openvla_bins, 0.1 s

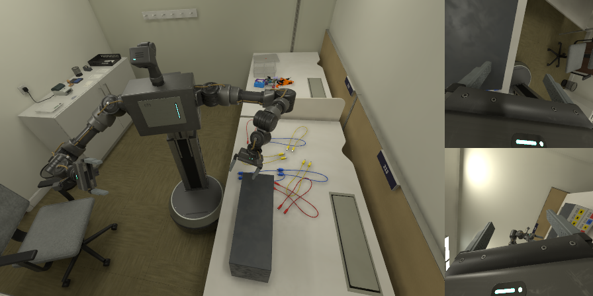R -446 110 766, 90 6 -43, 5 97 25, 110. L 98 121 1019, -34 80 50, -94 -34 -9, 110. Base. Camera 1127, -9 -70 -71

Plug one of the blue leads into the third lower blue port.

128 128 128 128 128 128 255 128 128 128 128 128 128 255 143 128 128
